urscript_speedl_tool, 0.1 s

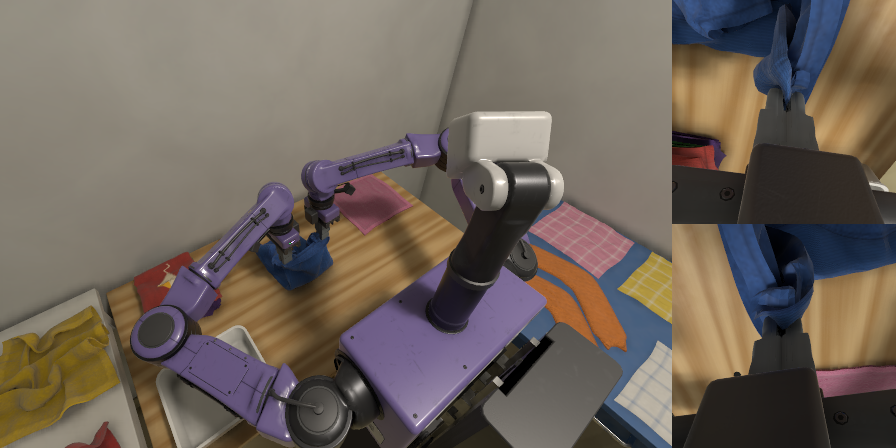R -32 704 618, 0 100 0, -66 1 75, 4. L -130 704 531, 0 100 0, 66 -1 -75, 4. Base. Camera 865, 1 73 68, 100 -1 0

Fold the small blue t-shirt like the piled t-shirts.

speedl(in_tool([0.000, 0.116, 0.059, 0.00, 0.00, 0.00]), a=5) # right
rq_move(255) # right
speedl(in_tool([0.001, -0.114, 0.057, 0.00, 0.00, 0.00]), a=5) # left
rq_move(255) # left
set_base([0.000, 0.000, 0.00])
